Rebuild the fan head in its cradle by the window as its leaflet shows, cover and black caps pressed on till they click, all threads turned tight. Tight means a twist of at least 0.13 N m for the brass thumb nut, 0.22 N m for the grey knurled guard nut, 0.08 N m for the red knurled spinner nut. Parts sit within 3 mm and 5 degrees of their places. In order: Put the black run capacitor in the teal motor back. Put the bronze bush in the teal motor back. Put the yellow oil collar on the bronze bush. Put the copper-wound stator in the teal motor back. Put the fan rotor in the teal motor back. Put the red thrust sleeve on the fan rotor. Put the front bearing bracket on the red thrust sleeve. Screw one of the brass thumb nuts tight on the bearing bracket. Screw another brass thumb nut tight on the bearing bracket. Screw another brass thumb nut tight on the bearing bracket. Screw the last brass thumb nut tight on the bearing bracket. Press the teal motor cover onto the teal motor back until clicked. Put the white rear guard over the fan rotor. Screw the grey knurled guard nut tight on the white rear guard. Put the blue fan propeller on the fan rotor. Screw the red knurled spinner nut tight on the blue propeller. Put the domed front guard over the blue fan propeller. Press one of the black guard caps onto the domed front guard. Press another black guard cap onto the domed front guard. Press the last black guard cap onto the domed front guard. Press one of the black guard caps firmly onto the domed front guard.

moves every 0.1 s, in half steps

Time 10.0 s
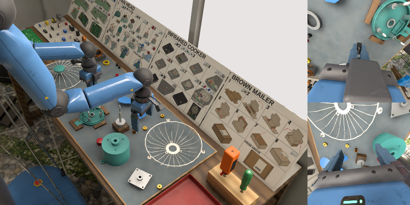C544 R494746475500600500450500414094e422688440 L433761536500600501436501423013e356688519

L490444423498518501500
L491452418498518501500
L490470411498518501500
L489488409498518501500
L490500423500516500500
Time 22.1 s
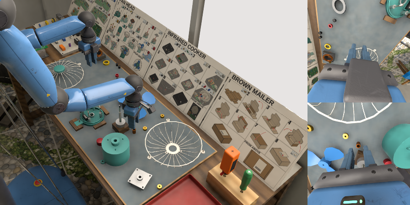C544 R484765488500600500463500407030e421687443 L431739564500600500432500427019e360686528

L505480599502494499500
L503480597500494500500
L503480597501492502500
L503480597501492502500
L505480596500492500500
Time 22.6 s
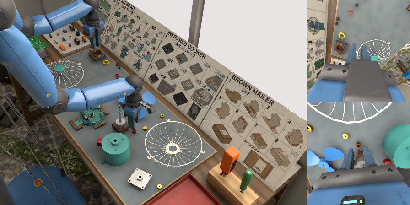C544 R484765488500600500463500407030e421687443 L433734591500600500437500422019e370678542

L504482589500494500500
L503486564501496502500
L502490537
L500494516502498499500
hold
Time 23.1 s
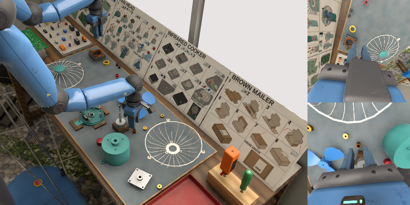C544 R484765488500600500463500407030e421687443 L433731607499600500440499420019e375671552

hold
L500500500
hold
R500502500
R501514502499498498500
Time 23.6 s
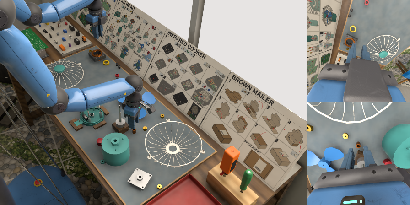C544 R484765488500600500463500407030e421687443 L433731607500600500440500420019e375671552

R501526502
R498536501
R500538500
R501532502
R500522500
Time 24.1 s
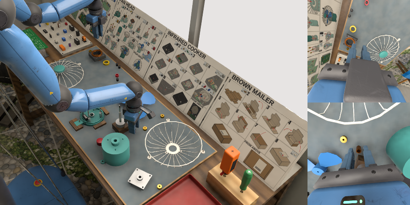C544 R485774488500600500464500407030e424686445 L433731607500600500440500420019e375671552

R500510500
R500502500
hold
R499498498500500500470
hold
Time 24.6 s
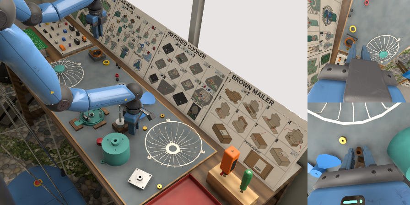C544 R485775488500600500464500407030e424686446 L433731607500600500440500420019e375671552

R500500500
hold
hold
hold
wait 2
R500472500
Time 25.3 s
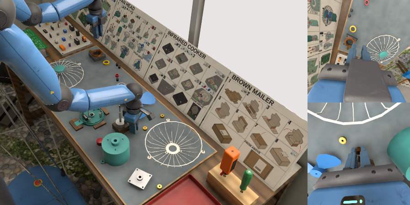C544 R485775488500600499464500407015e424686446 L433731607500600500440500420019e375671552

R500442500
R497420500
R494408502500498500500
R482404507500492500500
R470406511500486500500
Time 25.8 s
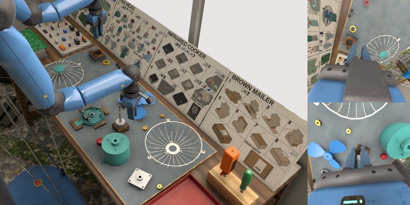C544 R482751489501600500468501405015e418688442 L433731607500600500440500420019e375671552

R462412513500482503500
R458418515500480503500
R457436517498482501500
R458456518498484501500
R455478518500482503500
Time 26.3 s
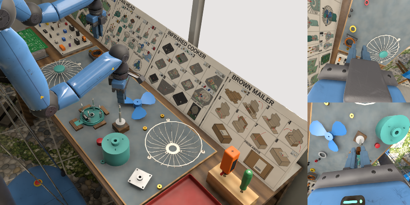C544 R471733494501600500484500401015e413689441 L433731607500600500440500420019e375671552

R451498519501480502500
R440520525500474500500
R428536532500468500500
R421544532500464500500
R419548534501462502500
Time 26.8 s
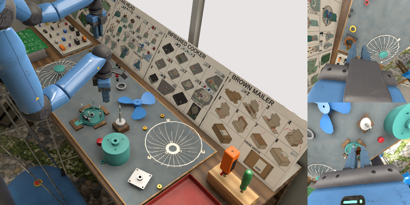C544 R452742502501600500513499401015e407690437 L433731607500600500440500420019e375671552

R419550534501460502500
R424550533503462500500
R437550527503470500500
R454552519501480502500
R473562511
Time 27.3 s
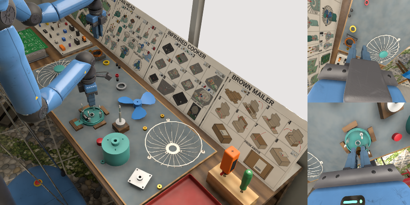C544 R435756510500600500540500408015e404690436 L433731607500600500440500420019e375671552

R488568504
R497556502
R500538500
R500518500
R500504500500498500500
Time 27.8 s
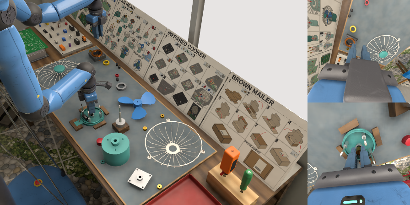C544 R435768510500600500540500408015e405690438 L434731607500600500440500420019e375671552

hold
hold
R500500500
R499504498
R499508498
R499510498
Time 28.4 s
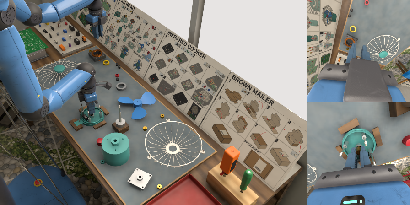C544 R435769510500600500541500409015e405690438 L433731607500600500440500420019e375671552

R500510500
R500510500
R500510500
R500510500
R500510500
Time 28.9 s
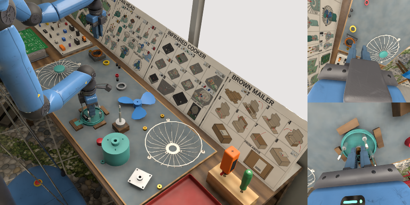C544 R435772510500600500541500409015e405690439 L433731607500600500440500420019e375671552

R500508500
R500506500
hold
hold
hold
R500500500499500498510
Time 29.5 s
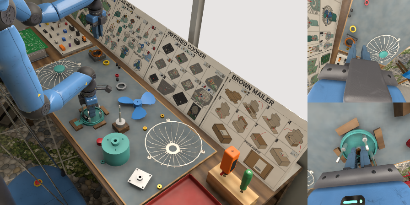C544 R435773510500600500541500409015e406690439 L433731607500600500440500420019e375671552

R500500500499500498507
hold
hold
hold
hold
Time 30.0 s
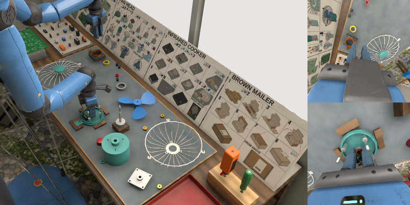C544 R435773510500600500541500409022e406690440 L433731607500600500440500420019e375671552

R500484500 L508498507500500500531
R500456500 L522498521
R500430500 L528498529
R500414497 L526498526
R508414494500502500500 L517498517
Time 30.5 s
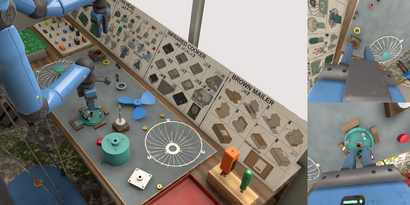C544 R435759510501600500541500409022e404690436 L439731612499600500440499420043e381664558

R519426485500504500500
R536438471502508499500
R557444459505514496500
R568446451505518496500
R571446448505520496500
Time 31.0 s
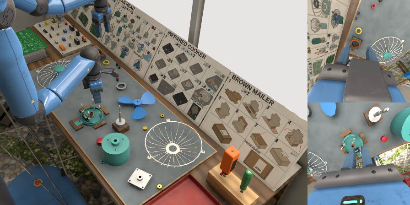C544 R446741501503600503531502405022e403690432 L439731613500600500440500420050e382663559

R572444450505520493500
R574444449504520492500
R574446449502520493500
R574444449503522495500
R574444449505522493500
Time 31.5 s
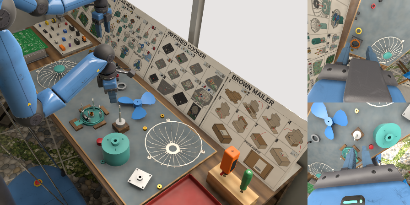C544 R466726487509599507512506401022e404690432 L439731613500600500440500420050e381663559

R574444449504520492500
R573444447502520493500
R572446450502520493500
R560454457502516493500
R543468468501512494500
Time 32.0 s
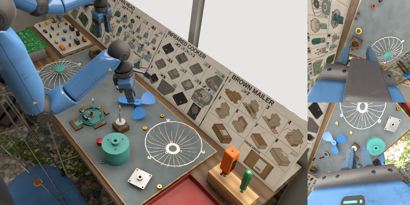C544 R485712473516598509495510401022e412690435 L440731613500600500440500420050e381663559

R525482483
R509492495
hold
R500500500
hold
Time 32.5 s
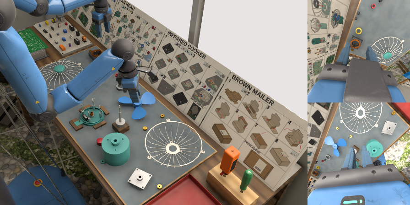C544 R488709471518598508492509401022e414689436 L439731613500600500440500420050e381663559

R499502498 L500502500
R499512498e500512500 L500512500e500512500
R500524500e500528500 L500524500e500528500
R500536500e500538500 L500536500e499540498
R501546502e499542498 L501546502e500540500
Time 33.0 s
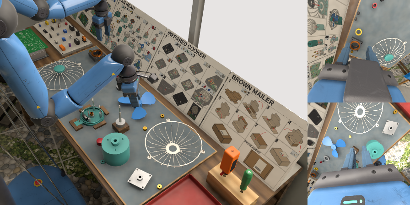C544 R488716471518598508492509401022e414694436 L440737613500600500440500420050e382668559

R500552500e496542498 L500554500e500540500
R500546500e496542498 L500546500e500542500
R499544498e499542498 L500542500e500542500
R499542498e500542500 L500540500e499542498
R500540500e500542500 L500540500e499544498
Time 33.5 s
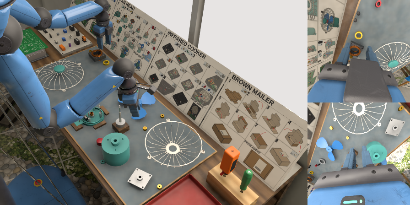C544 R488729471518598508492509401022e413706436 L440750613500600500440500420050e382680559

R500540500e500542500 L500542500e499544498
R500540500e500542500 L500540500e499544498
R500542500e500542500 L500542500e499542498
R500540500e500542500 L499540498e499544498
R499540498e500542500 L499540498e499544498
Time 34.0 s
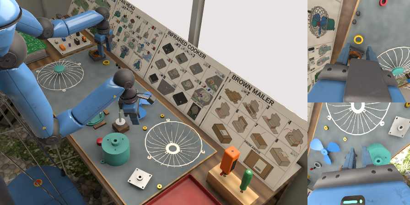C544 R488741471518598508492509401022e413718436 L440762613500600500440500420050e382692559

R500536500e501542502 L500536500e499542498
R500528500e505540503 L500528500e499544498
R500514500e504524502 L500514500e499528498
hold
L500500500
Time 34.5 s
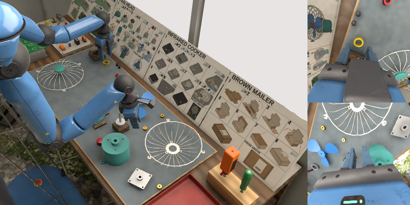C544 R489746471518598508492509401022e414726436 L440767613500600500440500420050e381700559

hold
hold
hold
L500514500
L501528502502498499500
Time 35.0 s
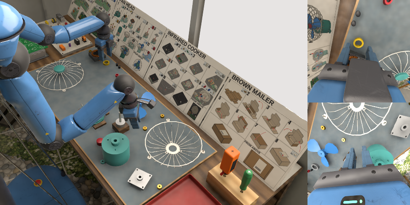C544 R488746471518598508492509401022e414726436 L440769613500600500440500420050e382699559

L501536502
L500538500
L500532500
L500522500
L500512500
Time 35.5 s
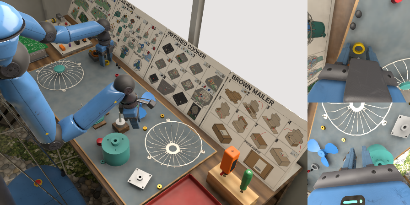C544 R488746471518598508492509401022e414726436 L440778613500600500441500419050e383697560

hold
hold
L499498498500500500460
L499500498500500500460
L500500500500500500460
L500500500500500500460
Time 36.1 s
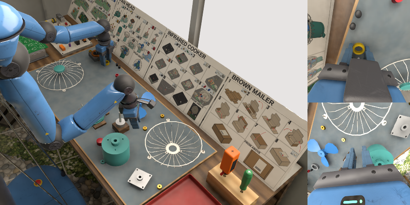C544 R488746471518598508492509401022e414726436 L440778613500600500441500419035e383697560

hold
hold
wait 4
R500496500 L500494500
R500484500e499484498 L500482500e500482500
R500470500e497468500 L499472498e501466502
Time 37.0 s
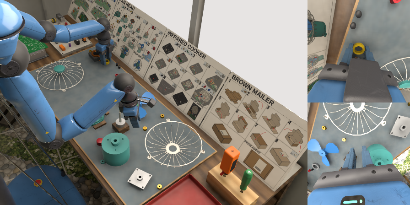C544 R489743471518598508492509401022e414725436 L440775613500600500441501419034e383696560

R499468498e497466500 L499468498e501462502
R499478498e499478498 L499478498e501476502
L500490500
hold
hold
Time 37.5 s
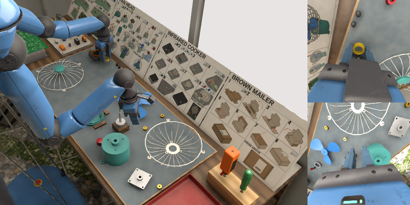C544 R488739471518598508492509401022e414719436 L440772613500600501441501419034e383691560

hold
hold
L499492470500488500500
L497484438500476500500
L494480413500468500500
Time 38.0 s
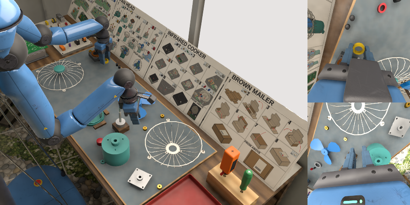C544 R489739471518598508492509401022e414719436 L439769604500600501451501413034e380697554

L496476398498462501500
L495476394498460501500
L495476394498460501500
L495478394498460501500
L495476394498460501500
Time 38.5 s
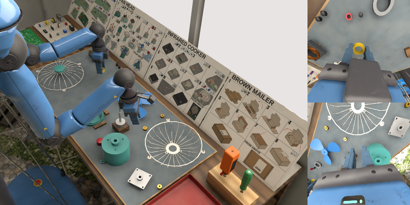C544 R489739471518598508492509401022e414719436 L438763575500600501487501401034e370710536

L495476394497460500500
L495476394497460500500
L495476394498460501500
L496476393498458501500
L496476393500458500500
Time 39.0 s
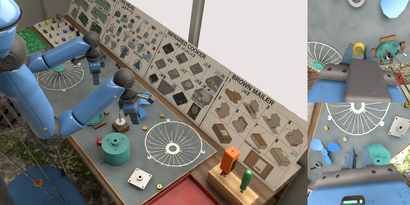C544 R489739471518598508492509401022e414719436 L436756546500600500526500403034e362715524

L495478394500460500500
L494482393498462501500
L496486393497464500500
L496492398497466500500
L498498407499468498500
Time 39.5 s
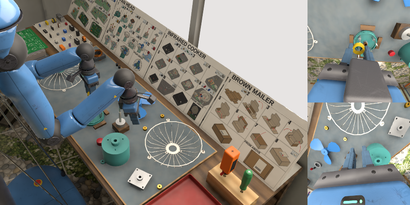C544 R488739471518598508492509401022e414719436 L435752518500600500557500418034e358717516

L498512433499478498500
L498528458498488501500
L499552480
L501570494
L500564500
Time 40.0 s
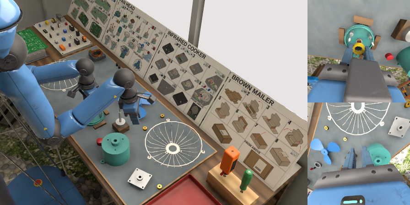C544 R489739471518598508492509401022e414719436 L434765510499600500563500423034e356718513

L500544500
L499522498
hold
hold
hold
L500502500
